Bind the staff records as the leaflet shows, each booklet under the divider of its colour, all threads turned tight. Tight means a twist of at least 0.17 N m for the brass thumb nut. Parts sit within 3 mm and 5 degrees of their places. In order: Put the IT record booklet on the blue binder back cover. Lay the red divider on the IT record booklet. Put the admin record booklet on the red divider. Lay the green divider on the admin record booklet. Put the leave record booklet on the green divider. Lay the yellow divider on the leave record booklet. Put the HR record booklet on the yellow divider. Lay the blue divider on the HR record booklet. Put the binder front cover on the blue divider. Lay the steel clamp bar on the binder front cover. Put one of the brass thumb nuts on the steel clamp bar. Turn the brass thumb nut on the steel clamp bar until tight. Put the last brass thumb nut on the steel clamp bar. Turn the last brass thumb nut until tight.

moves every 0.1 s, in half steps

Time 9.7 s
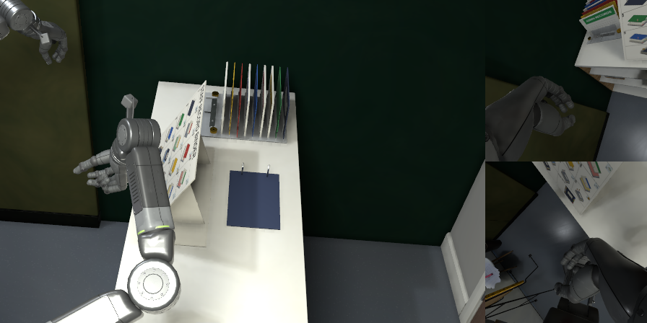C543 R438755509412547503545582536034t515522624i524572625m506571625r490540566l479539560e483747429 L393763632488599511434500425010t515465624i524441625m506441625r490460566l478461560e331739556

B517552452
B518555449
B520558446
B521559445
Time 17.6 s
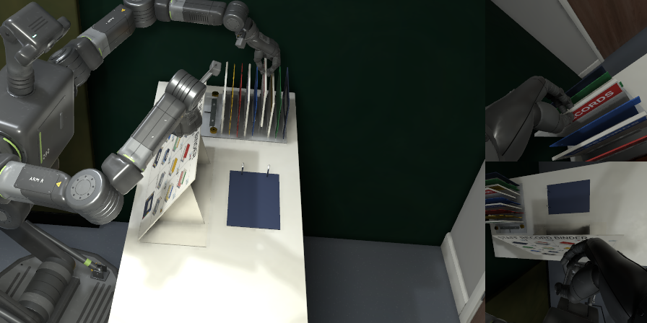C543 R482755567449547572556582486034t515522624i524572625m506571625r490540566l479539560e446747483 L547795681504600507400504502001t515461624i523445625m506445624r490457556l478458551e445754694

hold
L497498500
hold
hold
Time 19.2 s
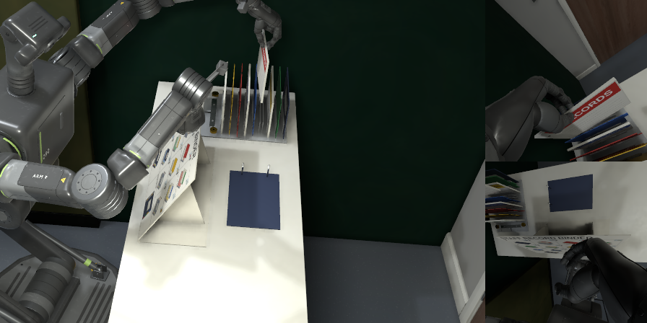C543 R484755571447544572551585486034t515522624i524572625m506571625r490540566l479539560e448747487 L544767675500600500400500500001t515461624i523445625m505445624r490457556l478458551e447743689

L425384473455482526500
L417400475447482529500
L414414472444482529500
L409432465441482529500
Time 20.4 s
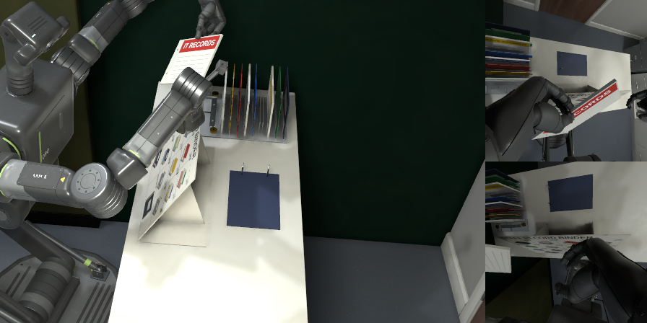C543 R484755571447544572551585486034t515522624i524572625m506571625r490540566l479539560e448747487 L493746639454542422431427501001t515461624i523445625m507446623r490457556l478458551e436751699

L427574415492506566500
L422572411493506565500
L419568411494506559500e498518504
L424552422496504545500e495510504
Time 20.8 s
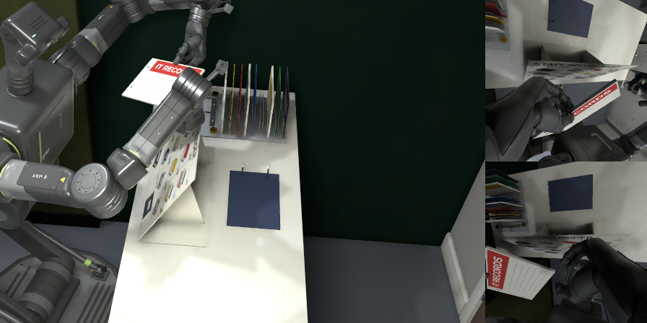C543 R484755571447544572551585486034t515522624i524572625m506571625r490540566l479539560e448747487 L480757624440519422463407506001t515461624i523445625m507446624r490457556l478458551e436755699

L440530440497502527500
L464514465500500513500
hold
hold
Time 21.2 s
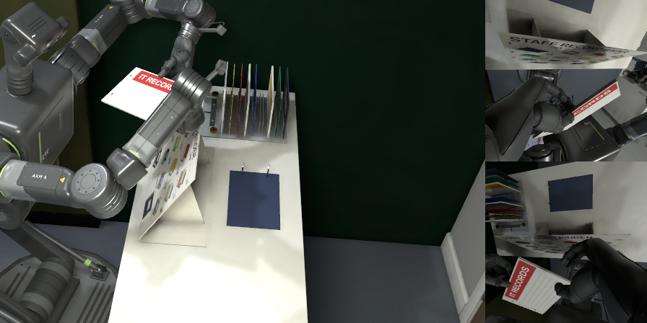C543 R484755571447544572551585486034t515522624i524572625m506571625r490540566l479539560e448747487 L470762615437508423479403508001t515461624i523445625m507446624r490457556l478458551e435756700

hold
hold
hold
Lt501478491i499510496
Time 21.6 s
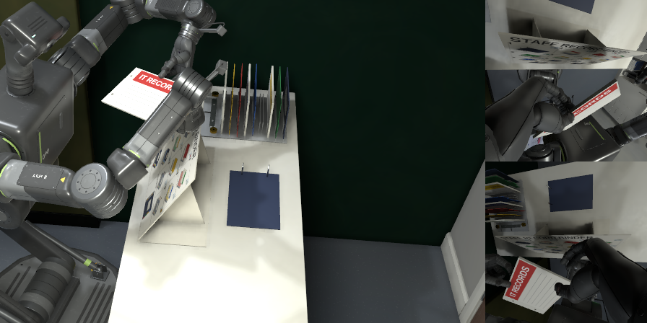C543 R484755571447544572551585486034t515522624i524572625m506571625r490540566l479539560e448747487 L471762615437508423479403508001t515461624i523445625m507446624r490457556l478458551e435756700

L495498496
hold
Li498509497
hold
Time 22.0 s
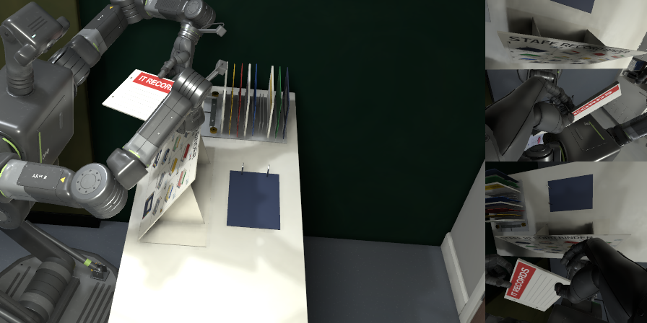C543 R484755571447544572551585486034t515522624i524572625m506571625r490540566l479539560e448747487 L470763614437508423479403508001t515462624i524446625m507446624r490457556l478458551e435756700

hold
R493508500509498506500t500506500i500495500m500495500
R488520504517496512500
R485530506523496518500t500505500i500495500m500495500
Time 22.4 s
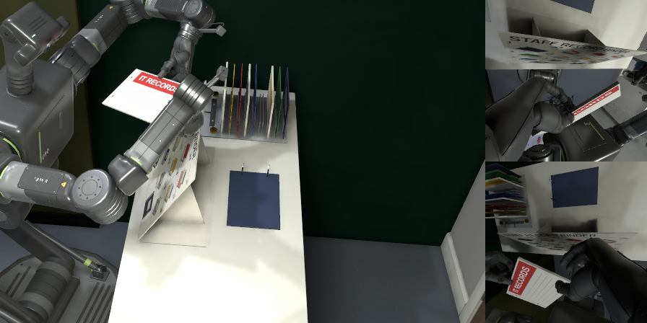C543 R482757572444537574547588492025t515527624i524567625m506567625r490540566l479539560e448750486 L470763614437508423479403508001t515462624i524446625m507446624r490457556l478458551e435756700

R483530510524494519500t500505500i500495500m500495500
R478532514524494519500t500504500i500495500m500495500
R476530518523494518500t500504500i500495500m500495500
R473524525516498511500t500504500i500495500m500495500
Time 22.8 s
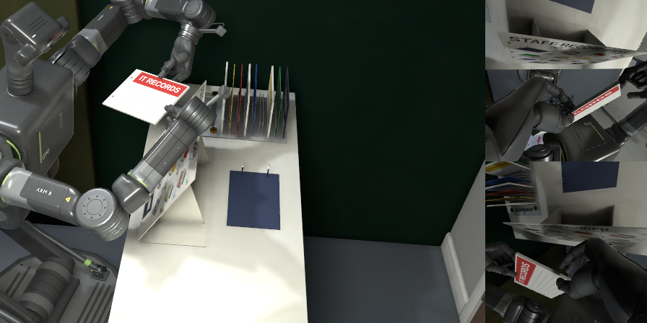C543 R479762575438518576536593508014t515532624i524561626m506561625r490540566l479539560e449762484 L470763614437508423479403508001t515462624i524446625m507446624r490457556l478458551e435756700

R470514530t500504500i500495500m500495500
R468508534503500500500t500505500i500494500m500495500
R471506531t500505500i500494500m500495500
R480504520t500505500i500494500m500495500
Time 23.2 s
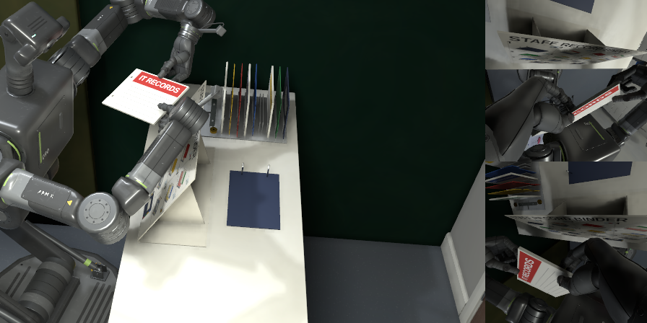C543 R473764582438515577535593510004t515536625i524555626m506555626r490540566l479539560e450765484 L470762615437508423479403508001t515462624i523446625m507446624r490457556l478458551e435756700

Rt500501499i500498499m500499499
Rt501510496i499495497m500496497r500500499l500500499 Lt502477490
Rt502520492i498492496m500493495r500500497l501500497
R497498500t503525490i497489496m499490495
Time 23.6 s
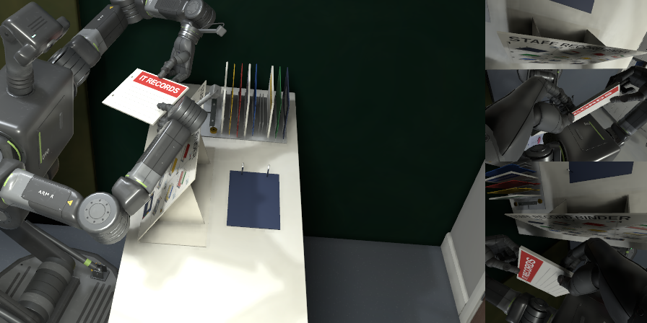C543 R473765582438515577535593510001t515538624i524554625m507554625r490540564l479539558e450765485 L470762614437508423479403508001t515462624i523446625m507446624r490457556l478458551e435756700

Ri497489495r500500497l501501497
Rt503522490i497488495r500500497l501500497
Rl500500498
Rm500490495r500500497l500500498
hold
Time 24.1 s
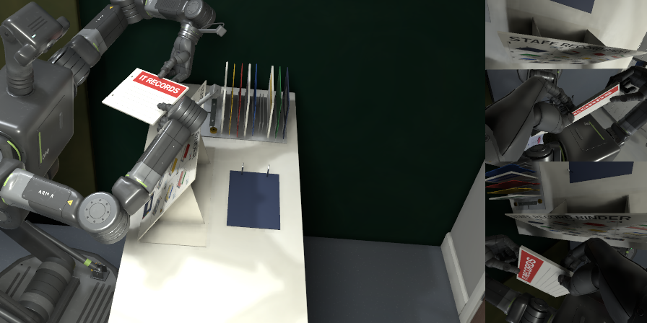C543 R473765582438515577535593510000t515539624i524554625m506554625r491540560l479539554e450765485 L470762614437508423479403508001t515462624i523446625m507446624r490457556l478458551e435756700

Rt503522491r500500497l500501498
Lt501488496i499504498m499504498
Lt501500500i500501500m500501500
Rr499501498l500501498 Lt500501500i500499500m500499500
Lt500501500i500498500m500498500
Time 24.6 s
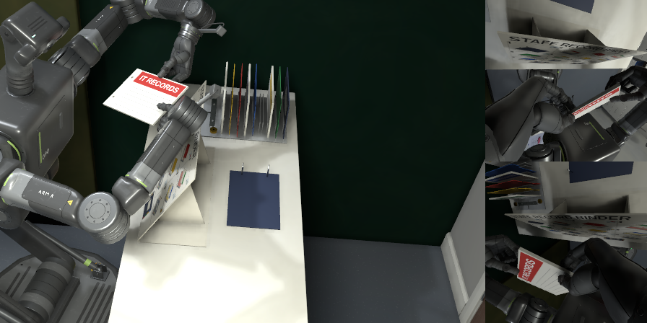C543 R473765582438515577535593510001t515538624i524553625m506554625r490541557l479541552e450765485 L470762614437508423479403508004t515464625i524445625m507445624r490457556l478458551e435756700

Lm500498500
Rt504523490r500502499l500501500
L509494508500500497500
L526490528502502493500
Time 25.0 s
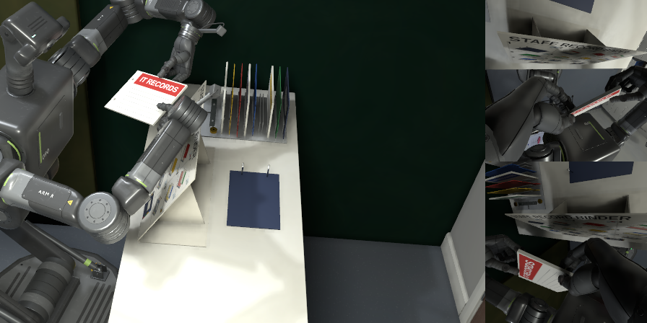C543 R473765582438515577535593510001t515538624i524553625m506554625r490542556l478542551e450765485 L471762615437508423479403508006t515464625i524443625m507443624r490457556l478458551e435756700

R503490488500502503500 L551488549507504482500
R516478468499508508500 L576490566515506469500t500501500i500499500r500501501l500501501
R542466446500518517500e490480483 L592496571521508457500m500500501r500501502
R574464432502528526500 L597500567525510449500r500502506l500501504
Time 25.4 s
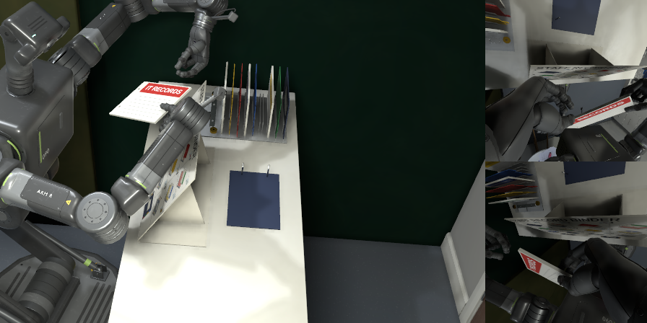C543 R477762578441513580531595507001t515537624i524553625m506553624r490543556l478542551e449764483 L484762627437524426462407502007t515465625i524442625m507443624r490458557l478459551e439752697

R602472429507536532500 L595506561527512445500m500499501r500501504l501501504
R615484434509540536500 L593510558529512446500l501501506
R620496441514540532500 L593512561533514451500r500502503
R621510445519542528500 L593512565539516456500r500502503l500501504e527466470
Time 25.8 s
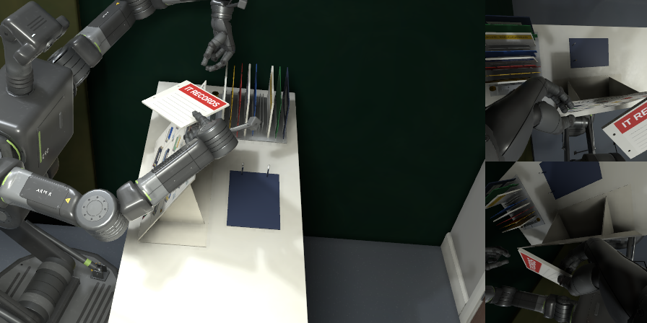C543 R499758565461498592511599507001t515537624i524553625m506553624r490543556l478542551e449762485 L503765639445558439433426491008t515465625i524442625m507442625r490460562l479460557e444747693

R614532452526544521500 L584516570544520462500r500501503l500500502
R606558458534546512500e499558496 L569520576548522467500
R592582469537546500500m499492496 L551526579546524468500r500499501
R577608480538546491500 L540534580541526462500r500499501
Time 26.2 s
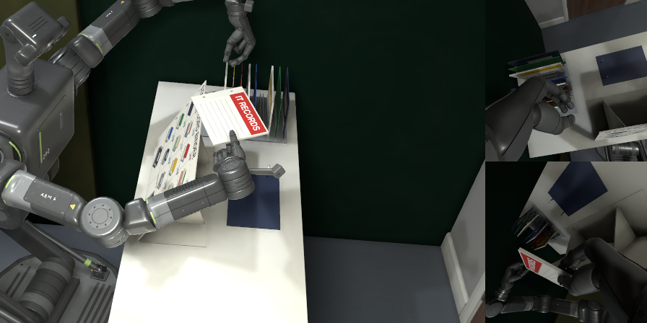C543 R522767557490476597506597524001t515537624i524553625m506553624r490543556l478542551e450772485 L518770655454583467417447483008t515465625i524442625m507442625r490460565l478461559e448742688

R560622493530542487500 L531542579537528455500r500499501
R547632500516536491500 L527550577533528453500r500500501
R536628508494526499500 L522558570528526454500
R525624514475518513500e504518519 L519568563525524457500
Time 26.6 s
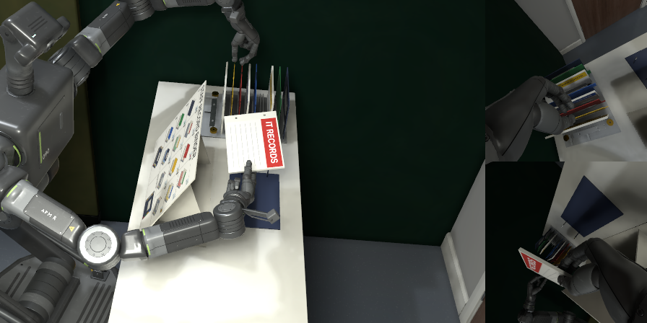C543 R533791557511466593517593532001t515537624i524553625m505553624r490543556l478542551e446791484 L525780671477597493403477491008t515465625i524442625m507442625r490460566l478461559e441751696

R518614517469512518500e513496525 L515576551520522463500
R512602516473506517500e514498532 L511582539516516471500
R505588516482502513500 L506580525510512480500
R502574516 L501572514506506488500
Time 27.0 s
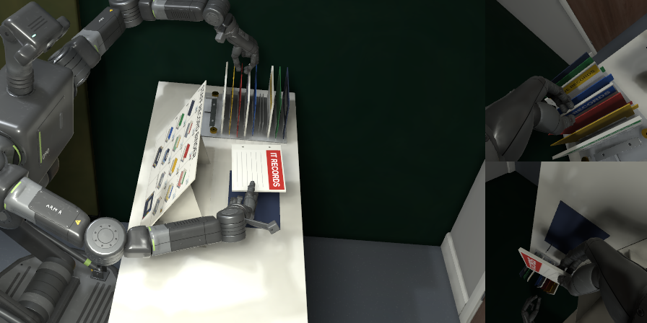C543 R537813560519485597507599514001t515537624i524553625m505553624r490543556l478542551e448791490 L529796680497600506400497501008t515465625i524442625m507442625r490460566l478461559e432762702

R498550511495500504500 L499548506502504493500
R498526507 L497524500
R496504501
Rt504525490m501493497
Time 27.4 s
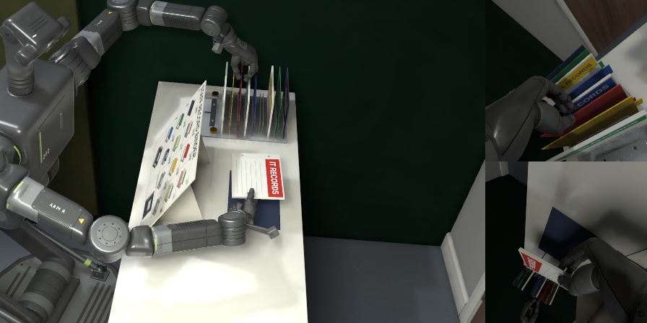C543 R537820562519487597506599512001t515537624i524553625m505553624r490543556l478542551e449793493 L529803681500600507400500503008t515465625i524442625m507442625r490460566l478461559e430764703

L497496500
R499496498
hold
L499496498
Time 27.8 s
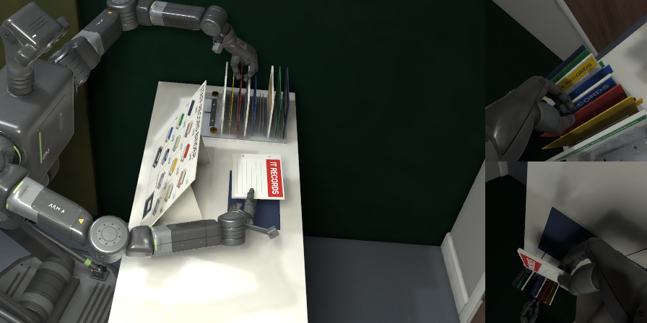C543 R537820562519487597506599512001t515538624i524553625m507554624r490543556l478542551e449793493 L529803681500600507400500503008t515465625i524442625m507442625r490460566l478461559e430764703

L500496500
hold
L497496500
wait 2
R496508501501502504500 L493508498499498496500
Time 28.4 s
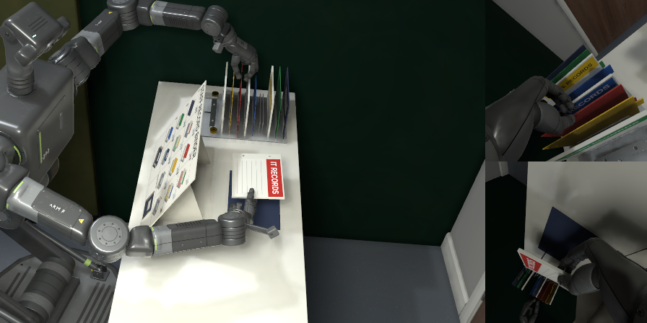C543 R537820562519487597506599512001t515538624i524553625m507554624r490543556l478542551e449793493 L529803681500600507400500503008t515465625i524442625m507442625r490460566l478461559e431764703

R494520505500504507500 L489520498500498493500
R494528505500504507500 L487524500
R494524505499504506500 L489516498
R496516501501502504500t505525489 L492508499
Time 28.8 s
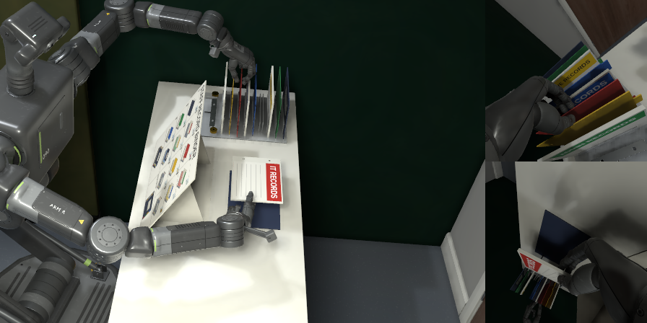C543 R536825563522489597501599511001t515538624i524553625m507554624r490543556l478542551e448795494 L528807681503600507400503502008t515465625i524442625m507442625r490460566l478461559e428767704

L493504498
hold
L496504498m499499501
hold
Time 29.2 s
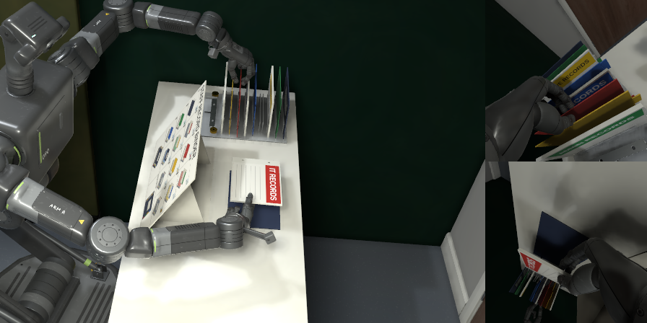C543 R536826563522489597500599511001t516538624i524553625m507554624r490543556l478542551e448796494 L528807681504600507400504502008t515465625i524442625m507442625r490460566l478461559e427767704

R499496498
hold
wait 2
R500496500 Lm501499501
hold
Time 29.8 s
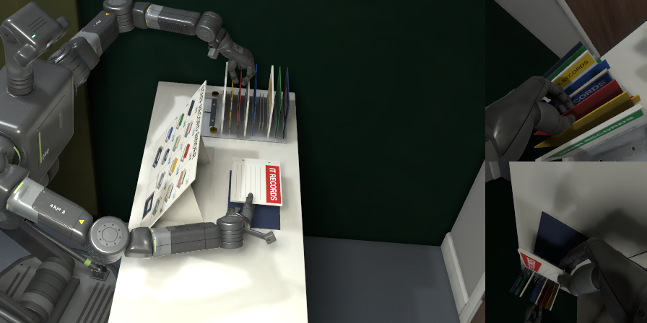C543 R536826563522489597500599511001t516538624i524553625m507554624r490543556l478542551e448796494 L528807681504600507400504502008t515465625i524442625m506442625r490460566l478461559e427767704

hold
hold
hold
R498498497 Lm500499500
R498500497
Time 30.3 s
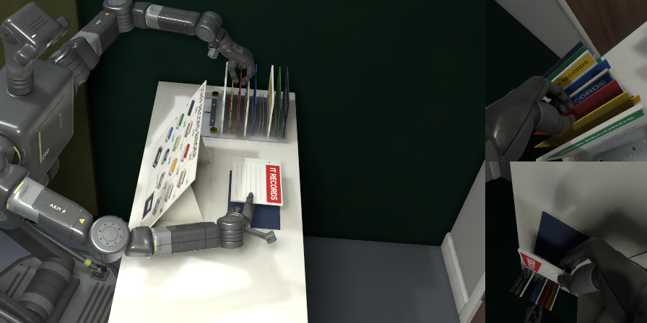C543 R536826563522489597500599511001t516538624i524553625m507554624r490543556l478542551e449796495 L528807681504600507400504502008t515465625i524442625m506442625r490460566l478461559e427767704

R498502497
Lm500498500
R497502500
R497502500
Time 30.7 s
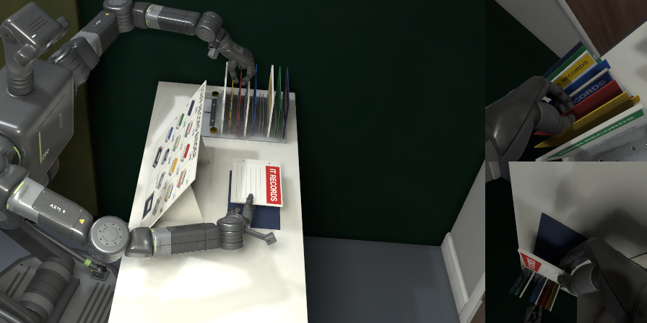C543 R536827563522489597500599511001t516538624i524553625m507554624r490543556l478542551e449796495 L528807681504600507400504502008t515465625i524442625m506441625r490460566l478461559e427767704

R500502500 Lm500499501
R502500499
R499498498
R496498495 Lm500500501
